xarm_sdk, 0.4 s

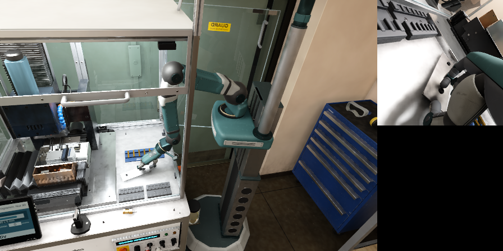R 484 150 972, 22 -8 -97, 86 49 16, 17, tips 17 25 106, 17 68 108, 7 45 63. Base. Camera 323 1013 1958, -4 -79 -62, -100 0 7
arm.set_servo_cartesian([484.0, 150.0, 971.6, 170.9, 10.0, 118.1])
arm.set_gripper_position(147)
arm.move_thumb(17.2, 24.9, 106.3)
arm.move_index(17.0, 68.2, 108.0)
arm.move_middle(6.5, 44.9, 62.8)
base.move(0.0, 0.0, 0.0)

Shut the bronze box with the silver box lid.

arm.set_servo_cartesian([484.1, 149.6, 984.4, 170.8, 10.1, 118.0])
arm.set_gripper_position(13)
arm.move_thumb(16.9, 27.9, 105.2)
arm.move_index(18.5, 61.5, 104.5)
arm.move_middle(6.5, 44.5, 62.8)
